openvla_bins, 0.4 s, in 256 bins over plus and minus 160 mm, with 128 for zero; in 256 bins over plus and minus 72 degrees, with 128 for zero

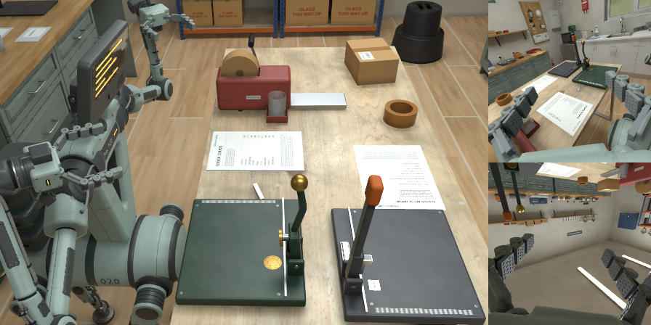R -270 -28 972, 88 -26 40, -46 -71 54, 116. L -208 -395 1442, 59 56 -59, -81 36 -46, 116. Camera 903, -4 -79 -61

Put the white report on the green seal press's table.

134 124 133 132 121 130 248 137 140 130 132 124 130 226
